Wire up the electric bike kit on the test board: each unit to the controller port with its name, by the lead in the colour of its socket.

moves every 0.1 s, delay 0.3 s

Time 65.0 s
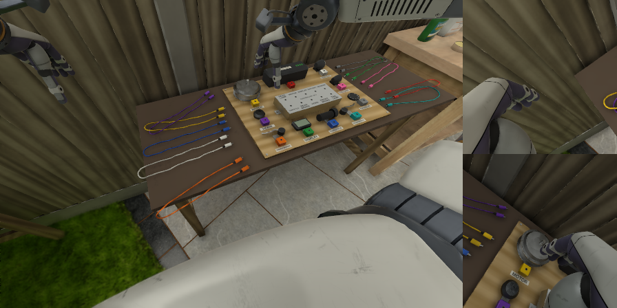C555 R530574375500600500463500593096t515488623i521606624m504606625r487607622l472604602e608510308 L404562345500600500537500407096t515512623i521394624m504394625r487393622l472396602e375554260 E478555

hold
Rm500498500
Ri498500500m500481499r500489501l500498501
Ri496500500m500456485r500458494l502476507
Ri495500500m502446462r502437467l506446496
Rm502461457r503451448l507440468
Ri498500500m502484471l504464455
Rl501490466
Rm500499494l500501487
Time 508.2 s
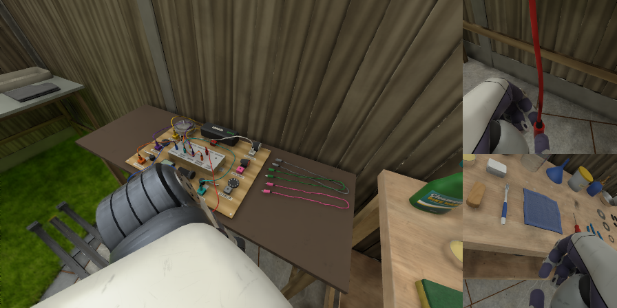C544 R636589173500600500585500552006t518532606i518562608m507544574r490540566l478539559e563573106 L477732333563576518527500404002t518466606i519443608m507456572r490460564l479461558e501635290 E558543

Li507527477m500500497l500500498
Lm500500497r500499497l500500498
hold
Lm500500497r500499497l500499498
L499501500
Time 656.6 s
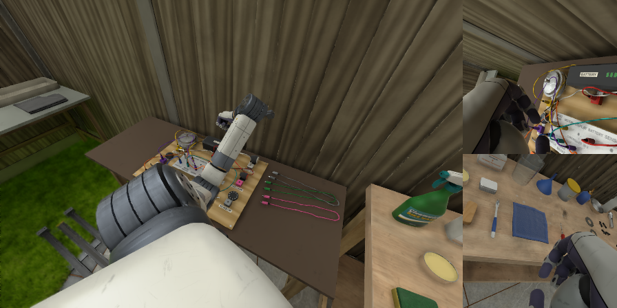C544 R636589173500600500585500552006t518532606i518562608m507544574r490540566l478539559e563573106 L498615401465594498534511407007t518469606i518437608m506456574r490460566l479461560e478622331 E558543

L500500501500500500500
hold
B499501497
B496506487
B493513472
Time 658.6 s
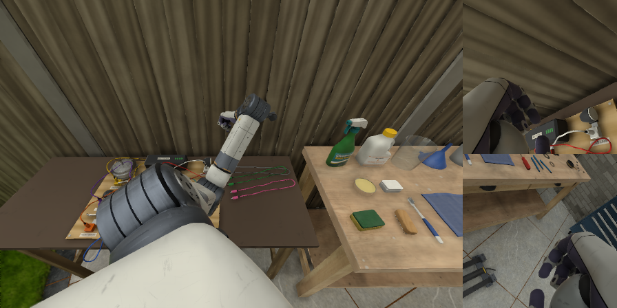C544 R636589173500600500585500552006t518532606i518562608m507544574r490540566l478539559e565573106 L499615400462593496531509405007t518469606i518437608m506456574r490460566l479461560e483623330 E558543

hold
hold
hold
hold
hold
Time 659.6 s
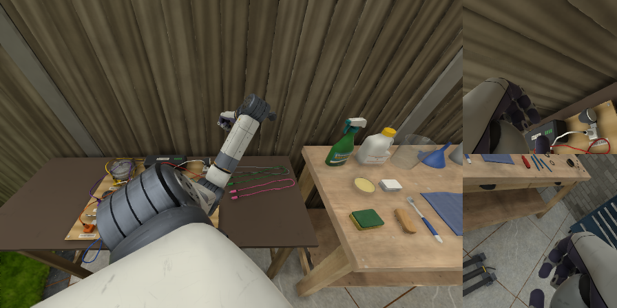C544 R636589173500600500585500552006t518532606i518562608m507544574r490540566l478539559e563573106 L498615400462593496531509405007t518469606i518437608m506456574r490460566l479461560e482623330 E558543

R500518500e500517500 L500518500e500517500
R500525500e499523500 L500525500e500523499
R500530500e498526500 L500530500e499526497
R500527500e499525500 L500527500e499525498
R500523500e500523500 L500524500e500523500
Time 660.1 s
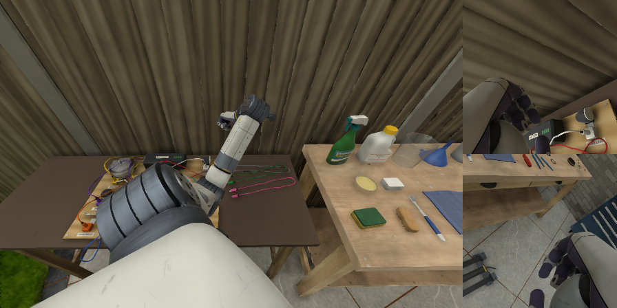C544 R636590173500600500585500552006t518532606i518562608m507544574r490540566l478539559e563572106 L498615400462593496531509405007t518469606i518437608m506456574r490460566l479461560e483622330 E558543

R500522500e501522500 L500522500e501523500
R500523500e500523500 L500523500e500523500
R500522500e500523500 L500522500e500523500
R500522500e500523500 L500522500e500522501
R500521500e501522500 L500520500e501522501
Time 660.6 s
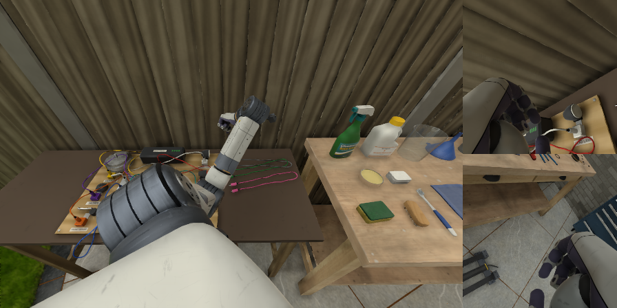C544 R636591173500600500585500552006t518532606i518562608m507544574r490540566l478539559e563572105 L498617400462593496531509405007t518469606i518437608m506456574r490460566l479461560e482623329 E558543

R500516500e503521500 L500516500e501520504
R500509500e503513501 L500509500
hold
hold
R500500500
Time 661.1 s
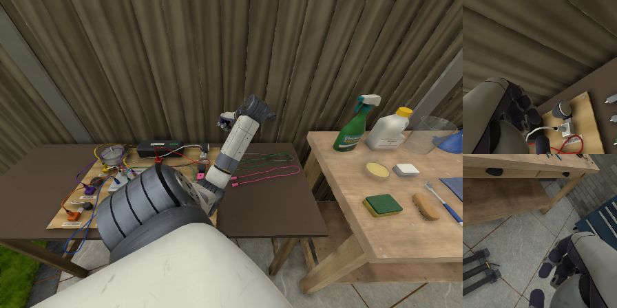C544 R636589173500600500585500552006t518532606i518562608m507544574r490540566l478539559e563572105 L498615400462593496531509405007t518469606i518437608m506456574r490460566l479461560e483622329 E558544

hold
hold
L500515501498502502500t500502500i500498500e507507489
L500530501497503503500e515514477
L501543500495504504500e521518468
L501547501495505505500e516515469
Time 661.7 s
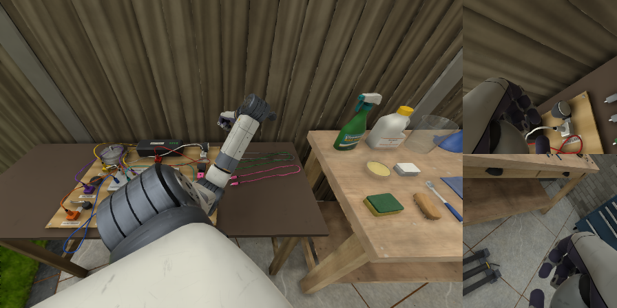C544 R636589173500600500585500552006t518532606i518562608m507544574r490540566l478539559e563573106 L498615400462593496531509405007t518469606i518437608m506456574r490460566l479461560e483623330 E558543

L500550501495506506500e504512475
L499550501495506506500
L500543501496505505500
L500534501497504504500
L500519500
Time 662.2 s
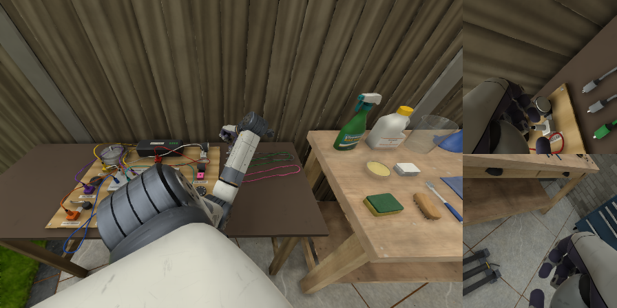C544 R636589173500600500585500552006t518532606i518562608m507544574r490540566l478539559e563573106 L498634400455589492524504403010t518471606i518435608m506456574r490460566l479461560e489630318 E558543

hold
hold
L500500500
hold
L501501500499498500500
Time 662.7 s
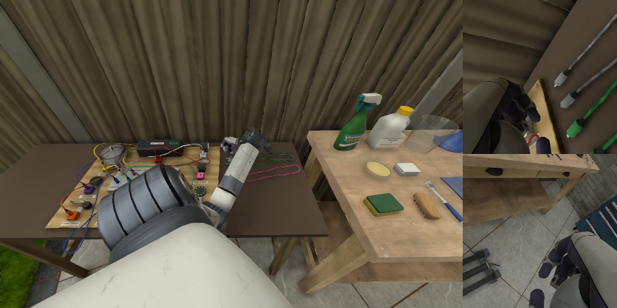C544 R636589173500600500585500552006t518532606i518562608m507544574r490540566l478539559e563573106 L498648400450586491518500402010t518471606i518435608m506456574r490460566l479461560e486632314 E558543

L501503500499493502500
L501505500498487503500
L501507501497483504500
L501507501497481504500
L501508500497480505500
L500508500498480505500
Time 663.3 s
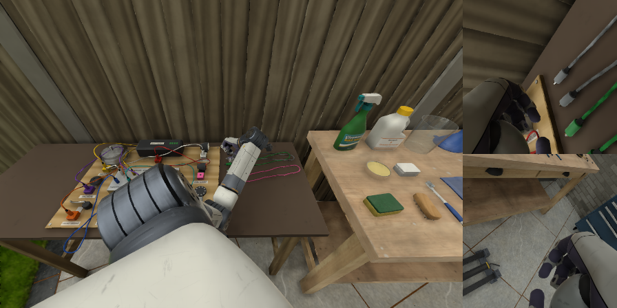C544 R636589173500600500585500552006t518532606i518562608m507544574r490540566l478539559e563573106 L498649400449585486527500404010t518471606i518435608m506456574r490460566l479461560e490631315 E558543

L500507500498480505500e528484513
L500508501497481504500e532482511
L501509500497482504500e531480512
L501513500498486504500e522483511
L500518500499492502500e513489506
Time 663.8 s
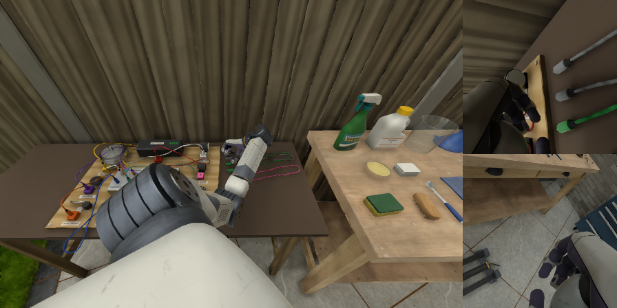C544 R636589173500600500585500552006t518532606i518562608m507544574r490540566l478539559e563573106 L498652400451580465557499418010t518471606i518435608m506456574r490460566l479461560e500624323 E558543

L500520500499497501500
L500518499500499500500
L500513500
hold
hold
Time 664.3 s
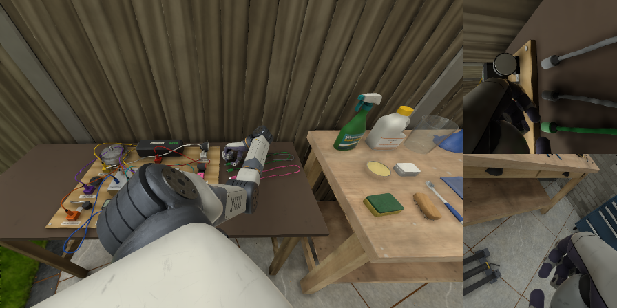C544 R636589173500600500585500552006t518532606i518562608m507544574r490540566l478539559e563573106 L499659399456576453572499431010t518471606i518435608m506456574r490460566l479461560e510617327 E558543

Lt500501500
hold
Li499499501
Lt500496501i500504501
hold
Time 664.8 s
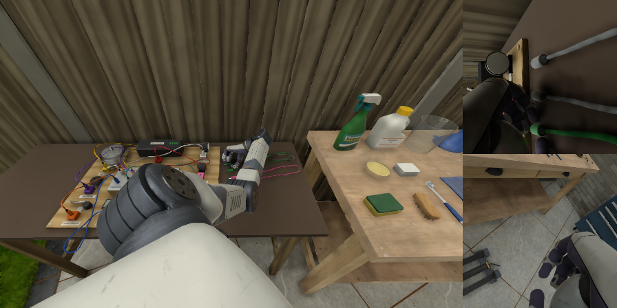C544 R636589173500600500585500552006t518532606i518562608m507544574r490540566l478539559e563573106 L499662399456577453573500432010t517471606i518435607m506456574r490460566l479461560e510617327 E558543

Lt500496500i500505500
Lt501497500i501505500
Li501505500
Lt500501499i500502499
Lt501497497i501505497m500500498r500500498l500500498
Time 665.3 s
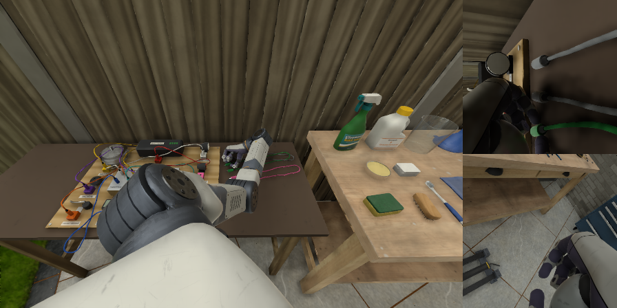C544 R636589173500600500585500552006t518532606i518562608m507544574r490540566l478539559e563573106 L499662399456577453573500431006t517468607i518438608m506456574r490460566l479461560e510617327 E558543

Lt501493495i502508495m500500497r500500497
Lt501491496m500500497r500500497l501500497
Lt500491497i501509496m500500497r500500497
Lm500500497r500500497l501499497
L501500500t501491496i502510496m500500497r500500497
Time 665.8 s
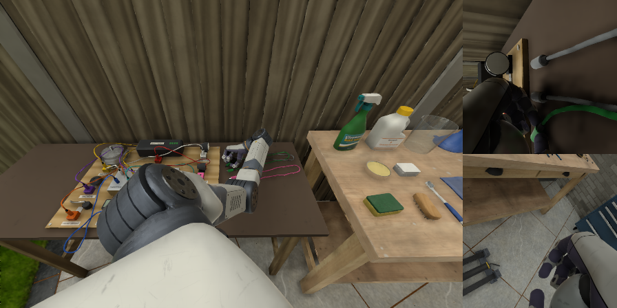C544 R636589173500600500585500552006t518532606i518562608m507544574r490540566l478539559e563573106 L499662399456577453573500432002t518466605i519441606m506456572r490460564l479461558e510617327 E558543

L500497500m500500497r500500497l500500498
L500491500t501491496i502511495m500500497r500500497l500500498
L500486500t501492496i501509495m500500497l500500498
L500481500t500495498i500506497m500500497r499499498l500499498
L500480500t500496498i501505497m500500497
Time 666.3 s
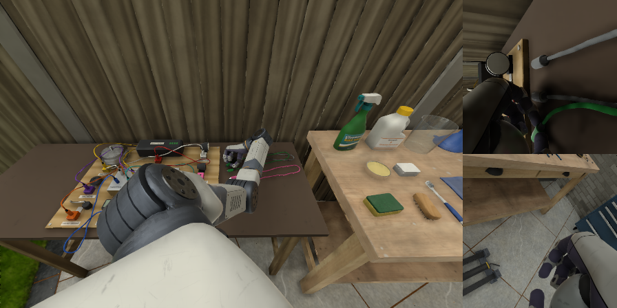C544 R636589173500600500585500552006t518532606i518562608m507544574r490540566l478539559e563573106 L499662399456577453573499431001t518465606i519442608m506456568r491460560l479460554e510617327 E558543

L500485500m500499498r500499499l500499499
Lr500498499l500499499
hold
hold
hold
